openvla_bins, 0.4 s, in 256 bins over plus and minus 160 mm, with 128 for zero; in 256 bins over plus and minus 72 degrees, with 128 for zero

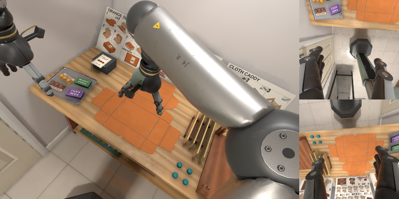R -28 3 565, -19 58 80, -85 -51 17, 126, tips 0 -75 145, 23 74 147, 0 74 147, -23 74 147. L -360 -61 482, -19 57 80, 85 51 -17, 126, tips 0 76 145, 23 -74 147, 0 -74 147, -23 -74 147. Base. Camera 828, 19 -58 -79

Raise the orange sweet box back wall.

127 123 135 127 128 128 255 128 128 128 128 128 128 128 128 128 128 128 128 127 124 135 127 128 128 255 128 128 128 128 128 128 128 128 128 128 128 128 130 129 128
